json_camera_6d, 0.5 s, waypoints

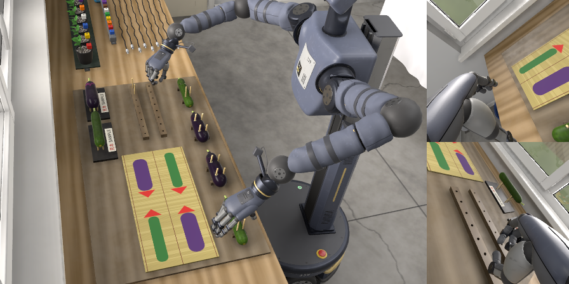R -229 -241 1956, -16 79 60, -57 42 -71, 5, tips 18 32 106, 18 62 108, 6 43 74, -10 40 66, -21 39 59. L 59 222 1325, -6 72 69, 94 -19 29, 96, tips 15 12 123, 21 -106 124, 4 -106 125, -13 -107 122, -28 -104 102. Base. Camera 2042, 6 -72 -69
{"right": {"position": [-0.229, -0.241, 1.956], "rotation": [0.805, 0.454, -0.380, -0.571, 0.421, -0.705], "gripper": 0.005, "thumb": [0.018, 0.032, 0.106], "index": [0.018, 0.062, 0.108], "middle": [0.006, 0.043, 0.074], "ring": [-0.010, 0.040, 0.066], "little": [-0.021, 0.039, 0.059]}, "left": {"position": [0.059, 0.222, 1.325], "rotation": [-0.341, -0.662, 0.668, 0.938, -0.191, 0.289], "gripper": 0.096, "thumb": [0.015, 0.012, 0.123], "index": [0.021, -0.106, 0.124], "middle": [0.004, -0.106, 0.125], "ring": [-0.013, -0.107, 0.122], "little": [-0.028, -0.104, 0.102]}, "base": [0.000, 0.000, 0.000]}

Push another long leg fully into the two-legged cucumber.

{"right": {"position": [-0.319, -0.246, 1.969], "rotation": [0.574, 0.604, -0.553, -0.796, 0.252, -0.551], "gripper": 0.006, "thumb": [0.017, 0.032, 0.106], "index": [0.018, 0.062, 0.108], "middle": [0.006, 0.043, 0.075], "ring": [-0.010, 0.040, 0.066], "little": [-0.021, 0.039, 0.060]}, "left": {"position": [0.058, 0.222, 1.325], "rotation": [-0.340, -0.662, 0.667, 0.938, -0.192, 0.288], "gripper": 0.096, "thumb": [0.015, 0.012, 0.123], "index": [0.021, -0.106, 0.124], "middle": [0.004, -0.106, 0.125], "ring": [-0.013, -0.107, 0.122], "little": [-0.028, -0.104, 0.102]}, "base": [0.000, 0.000, 0.000]}
